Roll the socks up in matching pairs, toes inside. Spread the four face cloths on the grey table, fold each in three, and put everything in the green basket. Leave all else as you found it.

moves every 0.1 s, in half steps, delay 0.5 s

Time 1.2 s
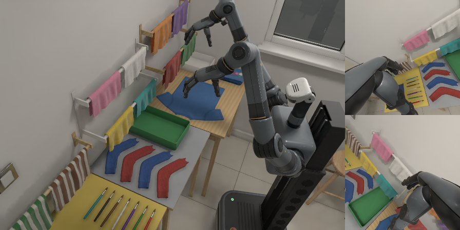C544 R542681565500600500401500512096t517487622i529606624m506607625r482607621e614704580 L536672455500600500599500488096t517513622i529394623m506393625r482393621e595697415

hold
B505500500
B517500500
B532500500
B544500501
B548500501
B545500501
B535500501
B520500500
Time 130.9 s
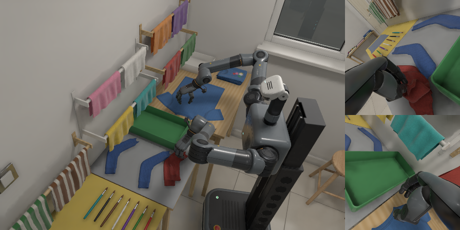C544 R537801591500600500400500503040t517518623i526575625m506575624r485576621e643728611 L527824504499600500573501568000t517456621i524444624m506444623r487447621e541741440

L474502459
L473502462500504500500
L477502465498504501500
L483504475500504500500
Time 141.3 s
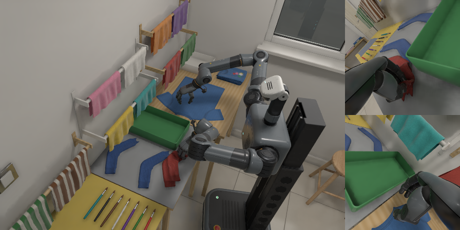C544 R537801591500600500400500503040t517518623i526575625m506575624r485576621e643729611 L535837515498600500582501558000t518454618i525439623m506440622r486440621e542749451

Lm500507497
Lt502481490r500501500
Li498519493m500507497r500502500
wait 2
Lm500508497
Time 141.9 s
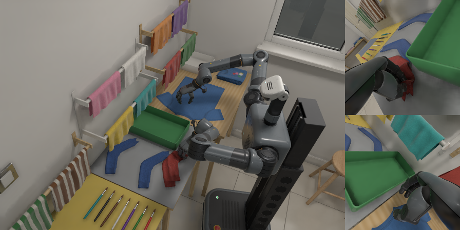C544 R537801591500600500400500503040t517518623i526575625m506575624r485576621e643729611 L535837515498600500582502558000t518454620i525439625m506442623r487445621e542749451

hold
L501504502t502480489
L502496499i498519492r500501500
L501488497t503479489e501486497
L499482498499502498500
L498476497i498520492
L500474496500502500500
L499474494500504500500
L496474493500508500500
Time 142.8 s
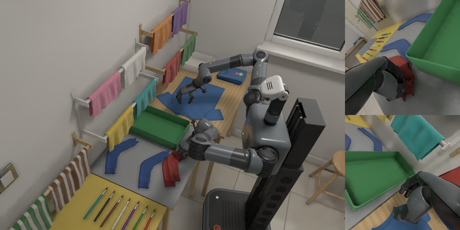C544 R537801591500600500400500503040t517518623i526575625m506575624r485576621e643729611 L536836515499600500582501558000t518454620i525439625m506443623r487446621e542748451

L496472493500512500500m500508497
L496468489500512500500
L495466487500512500500
L494466485500512500500
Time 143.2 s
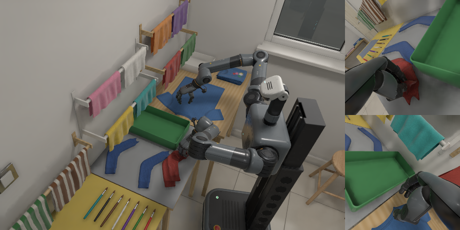C544 R537801591500600500400500503040t517518623i526575625m506575624r485576621e643729611 L535831515499600500583501556000t518454620i525439625m506443623r487446621e542744448

L494464482500512500500
L493462481500512500500e507470468
L492460479500510500500t502478489e509466464
L491458477500510500500
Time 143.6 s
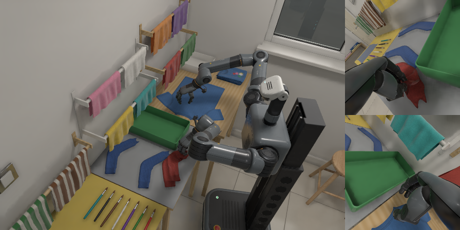C544 R537801591500600500400500503040t517518623i526575625m506575624r485576621e643729611 L534823512499600500588501548000t519454620i525439625m506443624r487446621e542740443

L493468483499510498500
L496484493i498521492m500508496r500501500
hold
hold
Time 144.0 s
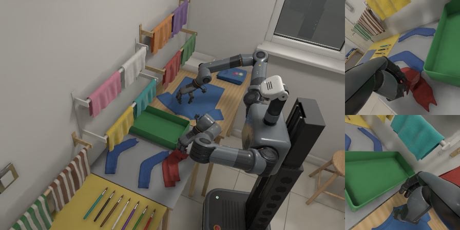C544 R537801591500600500400500503040t517518623i526575625m506575624r485576621e643729611 L533816509499600500591501541000t519454620i525439625m506443624r487446621e543733435

R502500492r500499500 L494478482500512500500m500509496r500501500
R506500483500498500500 L489454465500526500500t503478488
R508500477500496500500t500501500m500499500 L487446457500530500500
R507500475500496500500t500500501m500500501r500499500 L486448460501530502500i498522491
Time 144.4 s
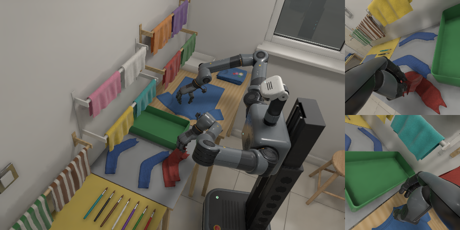C544 R537801591500600500400500503040t517518623i526575625m506575624r485576621e643729611 L532811506500600500593500536000t519454620i525439625m506443624r487446621e544731430

R504502475500496500500t500504500i500498500m500499500 L486450464500530500500e539476424
R504504475500496500500t500501500i500499500m500499500r500499500 L487452466500530500500t502477488
R504504470500496500500 L486454464500530500500
R504502467500496500500t500501500r500499500 L488456468500530500500e532530431
